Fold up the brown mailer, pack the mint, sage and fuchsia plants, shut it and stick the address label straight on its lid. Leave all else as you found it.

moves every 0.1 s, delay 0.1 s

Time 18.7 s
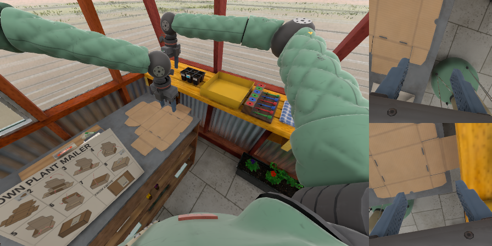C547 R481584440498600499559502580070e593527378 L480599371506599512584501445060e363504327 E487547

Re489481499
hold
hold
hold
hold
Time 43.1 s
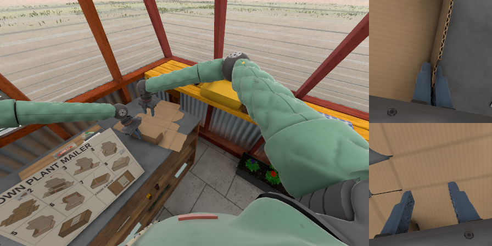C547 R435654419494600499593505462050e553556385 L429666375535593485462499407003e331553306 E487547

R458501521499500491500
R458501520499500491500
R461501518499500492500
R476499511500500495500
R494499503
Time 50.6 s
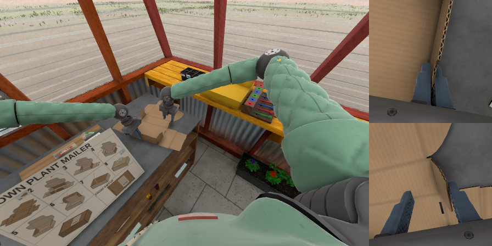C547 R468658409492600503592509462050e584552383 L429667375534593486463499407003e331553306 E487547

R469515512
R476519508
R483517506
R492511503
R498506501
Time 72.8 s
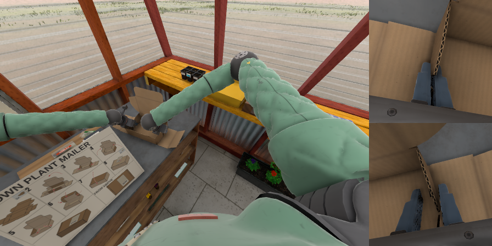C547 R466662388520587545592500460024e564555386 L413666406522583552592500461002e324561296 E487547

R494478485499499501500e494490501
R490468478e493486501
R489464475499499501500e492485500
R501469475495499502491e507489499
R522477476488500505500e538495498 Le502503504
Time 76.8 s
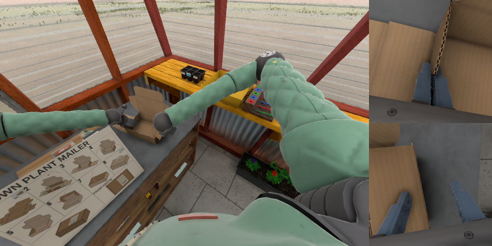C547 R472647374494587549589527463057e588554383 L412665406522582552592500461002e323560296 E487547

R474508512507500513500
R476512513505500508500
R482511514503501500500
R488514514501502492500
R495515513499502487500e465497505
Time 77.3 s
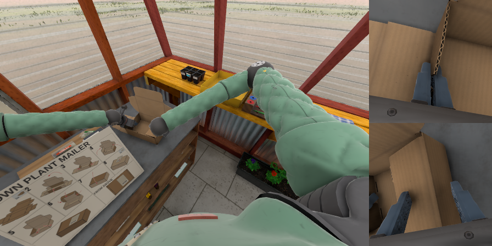C547 R460654382484581556584541465057e583563383 L412666406522582552592500461003e323560296 E487547

R501514510498501484493e468492505
R505511507498501483500e469496503
R507509505498501484478e471497502
R508509505498501486500
R507509504499500488490
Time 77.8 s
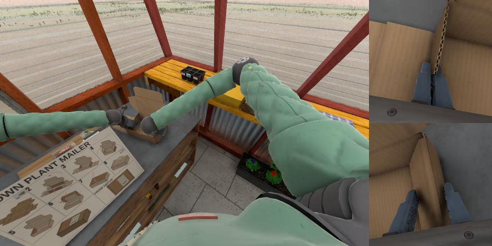C547 R461660386511584553592512462035e565559386 L412666406522582552592500461003e324560297 E487547

R510507502498500491490
R510503500498500494490
R510502498499500496490
R509503498500501498490
R508506498500501498490
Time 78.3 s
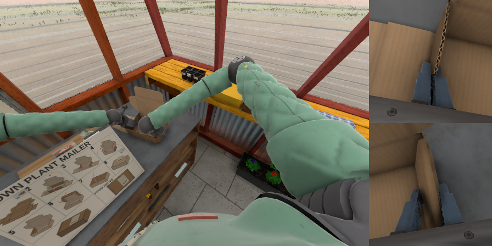C547 R464661386519584551593502462025e563559386 L413666406521582552592500462003e325561296 E487547

R508508499499501498490
R508509499
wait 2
R508506499
R507503499e495501500
R507500499
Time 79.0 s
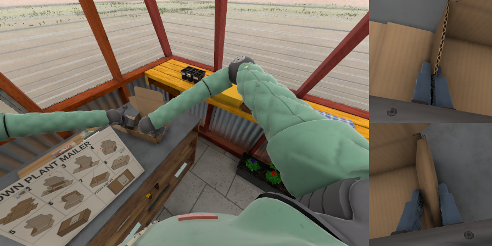C547 R464661386518584552593503462023e563559386 L413666406522582552592500462003e324561297 E487547

R507497499
R507497499499501497500
hold
hold
R501499500500501498510
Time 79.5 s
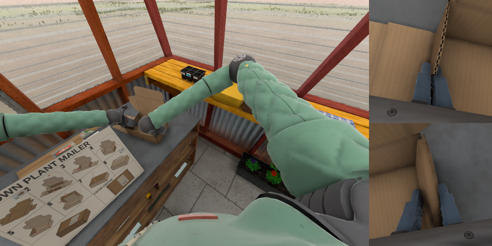C547 R464660386519584551593502462023e563558386 L413665406522582552592500462003e324561296 E487547

R499499501500501497511
R498502502499501495500
R499505501497501493507
R501506499497500493500
R501505499498500494493
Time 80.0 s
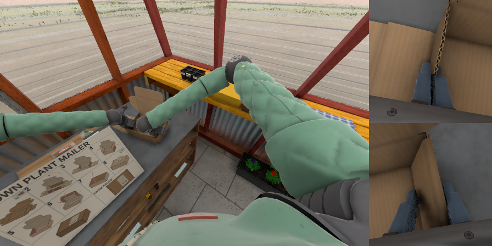C547 R463662387525584549592495462036e559558386 L413665406521582553592500462003e324561296 E487547

R503504498499500496500
R504502498499500498490
R504501498500501500490
R505501498500501501490
R505502499501500502490e504502500
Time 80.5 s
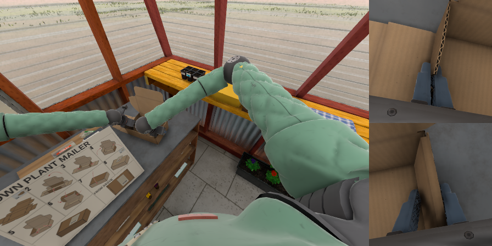C547 R464663386526583548592493462028e558559386 L413666406522582552592500461003e324561296 E487547

R505502499501500503490e505502500
R505503499501501504490
R504503499501501503490
R504503499500501501490
R503503499499501500491
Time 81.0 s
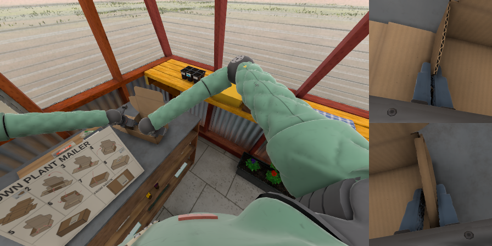C547 R464663386520584551592502462018e562559386 L413665406522582552592500461003e324561296 E487547

R503503499499500499491
R503503499499500499491
hold
R503503500499500499510
R502501500
R501500500498500499513
R498501497492501500500
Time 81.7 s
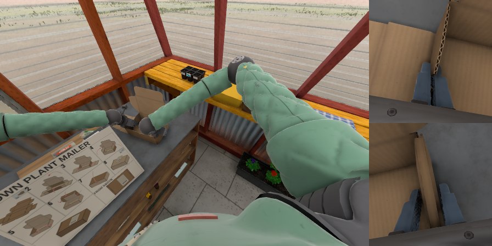C547 R464663386520584551592501462030e562559386 L413665406522582552592500461003e324560296 E487547

R497504493485501502500e508509499
R498507490481500503500e514510499
R498506491482500503492
R500503493489501502500
R502500497496501501483
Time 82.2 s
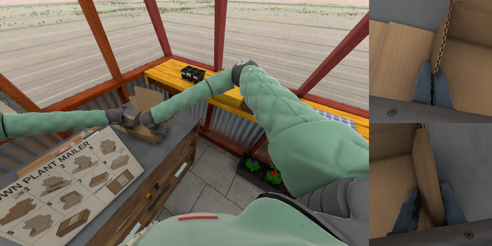C547 R463665383517595526592494461027e568563385 L413665406523582552592500461003e323560296 E487547

R503500497499500501500
R503501498499499501490
R503500498500499502491
R502499498500500502492
R501498499499500501493
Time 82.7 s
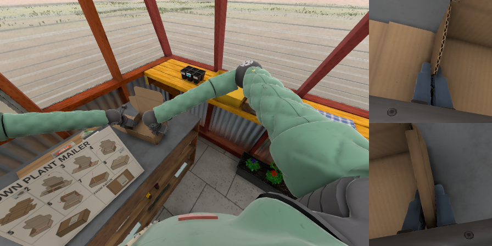C547 R463665382511595528592501461012e572564385 L413665406522582552592500461003e324560296 E487547

R501498499
hold
R500499499
R500499499500499500505 L501501499501500500507
hold
hold
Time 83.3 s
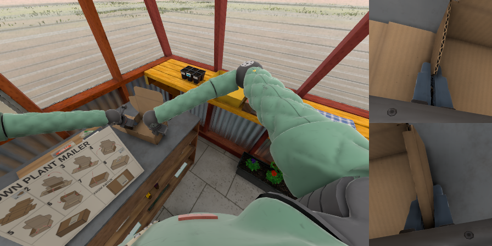C547 R463665382511596527592501461015e572564385 L412665406523582552592500460002e323560296 E487547

hold
R502498500501500500500
R503497503507500497500
R504495507514500494500
R504494508517500493500e473492502
R504494507516500494500e476490502
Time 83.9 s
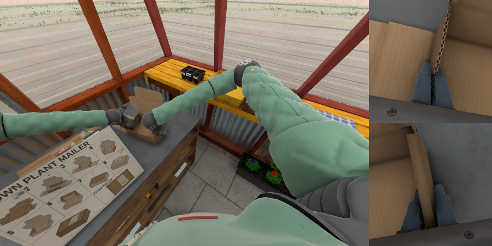C547 R464665384515592537592500462015e568562385 L412665406522582552592500460003e323560296 E487547

R503495504511500496500e483496501
Re492502500
hold
R501499499500500500497
hold
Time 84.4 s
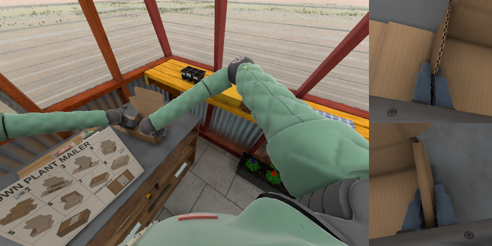C547 R465664386521584551592501462015e562560386 L413666406522582552592500460003e324560296 E487547

hold
R501499499500500500497
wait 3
R501500500
R500502500
R500505500
R500508499
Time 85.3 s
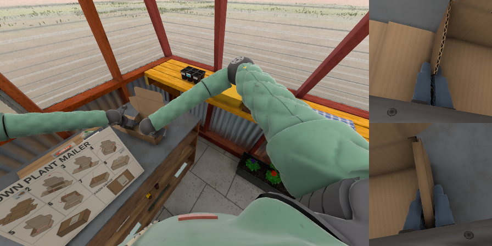C547 R465664386521583551592501462011e562560386 L413666406522582552592500460003e324560296 E487547

R500511499 L501501500
R500513499
hold
R500511499
hold
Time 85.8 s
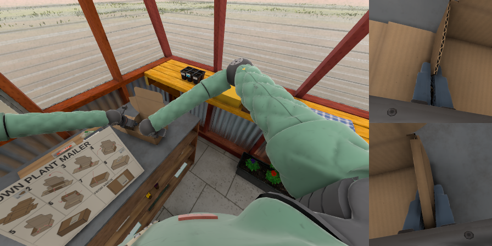C546 R464665387521583551592501461012e561561386 L412666407523582552592500460003e324561297 E487547

hold
R501504500499499499503
R502499500499499497500
R502498500499500496500
R502498500500500497485e491498500
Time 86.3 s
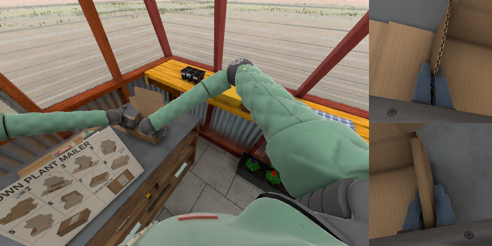C547 R465665386522584549592498462015e562561386 L412666406522582552592500461003e324560297 E487547

hold
R503499499
hold
hold
R502499500502500500500
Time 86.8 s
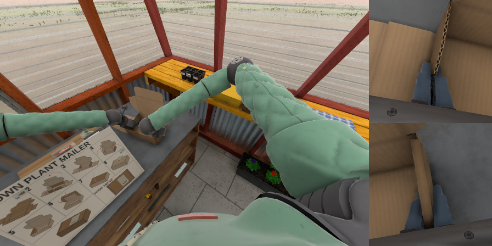C547 R465665386522584549592498462009e562560386 L413666406522582552592500461003e324560296 E487547

R501498500502500502500
R501498500502500502500
hold
hold
R501500500501500500507
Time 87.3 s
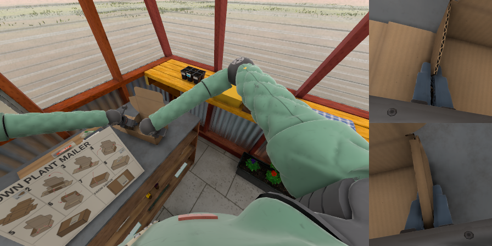C547 R465665386521584550592500461009e563560386 L413666406522582552592500461003e324560296 E487547

R501501500
R501504500
R500506500501499500500
R500509500
R500511499
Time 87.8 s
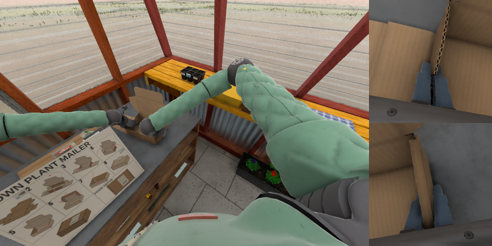C546 R465665386521584550592500461010e562561386 L412666406522582552592500460003e324560297 E487547

hold
hold
R501509500502499500500
hold
L501499500500500500500
hold
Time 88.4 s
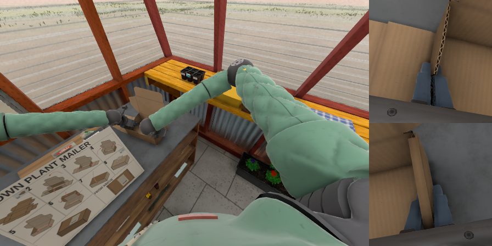C546 R465666386521585549592500461009e562562386 L412666407522583552592500461003e324560297 E487547

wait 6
R501508500502499500492 L501499499500500500521
R501505500
R501502500
hold
R500501500 L501498499
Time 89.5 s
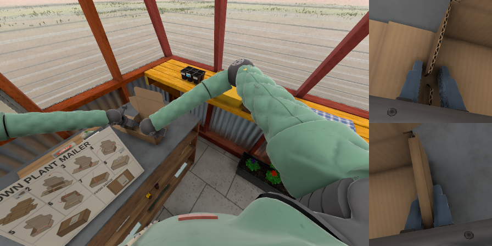C547 R465666386520585549592500461009e563562386 L412666406522583551592500461024e324560297 E487547

hold
hold
hold
hold
L499480491499500500500
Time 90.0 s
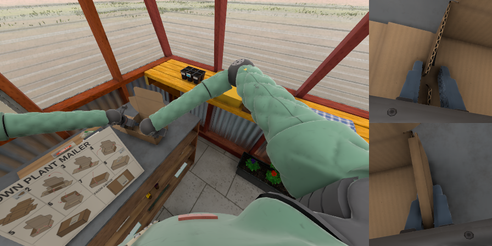C547 R465666385520585549592500461009e563562385 L412666406522583552592500461024e324560296 E487547

L496462483496499502491
Re495503500 L492454482492499504500e497464496
L489458486488500505500
L478469498485500506500
L467482508484500506500
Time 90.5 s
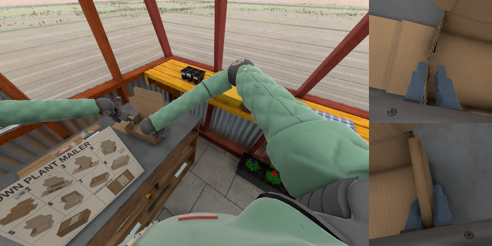C547 R465666386520585549592500462009e563561386 L407648400517590540592500462015e321547292 E487547

L460493516485500506500
L457501519486500506500e513496521
L458509520487500506500e516502526
L461514520487500506500e518509529
L464522520487500506500e521514532
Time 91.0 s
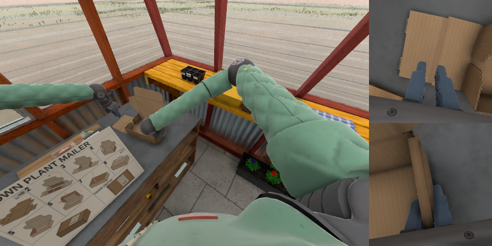C547 R465665385520585549592500462009e563561385 L385648409507599515592500462015e326540298 E487547

L469526518489500505500e523518534
L482516510493500503500
L495504502
hold
L501498499501500501500
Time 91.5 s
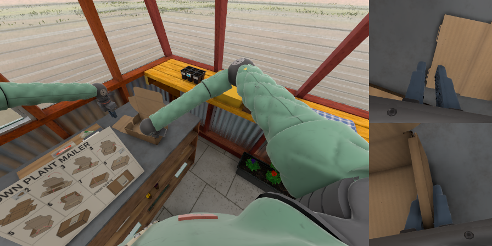C547 R465665385520585549592500462009e563561385 L374657415502600501592499462015e332544307 E487547

L501498500
L500501501
R501499499503500501500 L492513506499500501500
R501496499 L486526511499501501500
R501497500502500501500 L492527508499501501500
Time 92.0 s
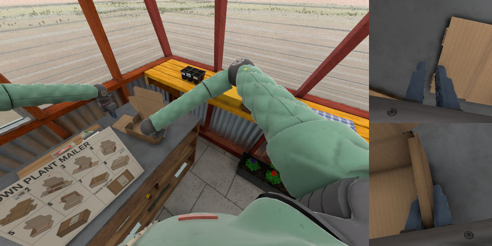C547 R465665385519584550592502461009e563561385 L371663418500600500592500461015e334549310 E487547

L501519501e511516513
L509508495e509507511
L512498493501500500500e505506506
L509486494503500497500e497503497
L508478493506500493500e490499487
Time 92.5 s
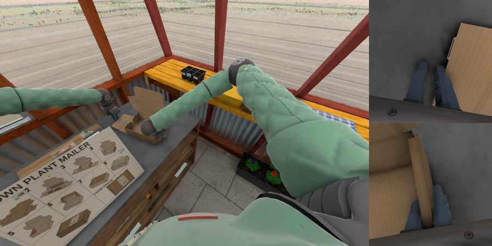C547 R466665385520584551592502462009e563561385 L373667417501600502592499461013e334550310 E487547

R498499500 L512471491507499489500
R498500500500500500500 L518469488506499486516
R499502500 L523472486508499485500
R500502500501501500500 L526478485510498485531
R500502500 L525488487512498489500
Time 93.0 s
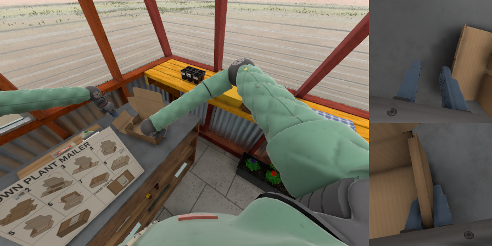C547 R465666385519585550593501463009e564561385 L382653412524596517591484462045e323549294 E487547

L523496489512498493510e491509485
L523497489510499495500e495506492
R501502500 L525493489507499495504e498505496
L527490488502499493500e499506499
L528490488497500491500e501509502
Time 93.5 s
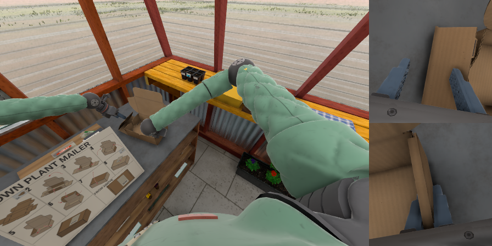C547 R465666385519585549593500463009e564561385 L394650406534589532590479462058e319550287 E487547

L530495487495501488500e502514504
L530502487494500486500e503520505
L530507489496500487500e503523505
L529510492498500490500e506520510
L526513496502499499497
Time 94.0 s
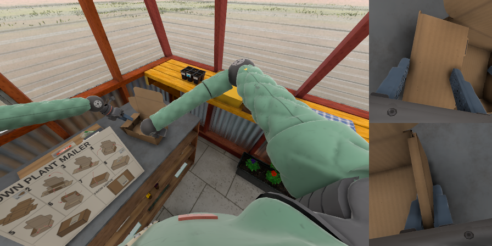C547 R465666386520585549593500463009e564562386 L408649402552581526584458465059e319556287 E487547

L526523497505499507500
L526531501507499510500
L522538505507500511496
R501501502500500500500 L500501502499500499500 B500500500
L499502503499500498503
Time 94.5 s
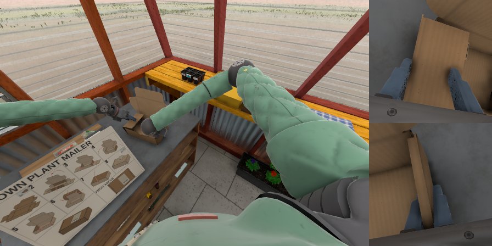C546 R465666387520585549593501462009e563563388 L411650403538585536590475465053e320550293 E487547

L502501501e502506503
L505500498500501497500
hold
hold
hold
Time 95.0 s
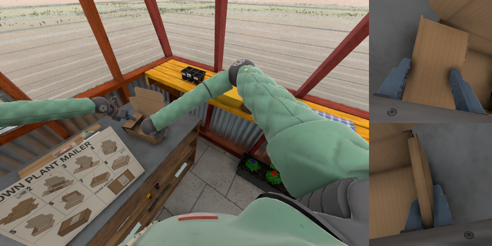C547 R466666386520585549593500462009e564562386 L411649402540585536590473465056e320549291 E487547

L502501499500501500510
L499500500500502500500
L497500500500504500506
L497501500500503498500
L499502500499501496500
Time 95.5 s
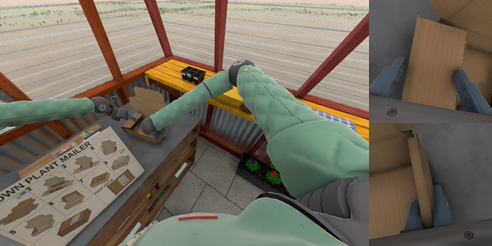C547 R466666386520585549593500462009e564562385 L410650402541584534588472462072e320550290 E487547

L501504499497500493500
L504505498496500492500
L504504497498500494500
hold
hold
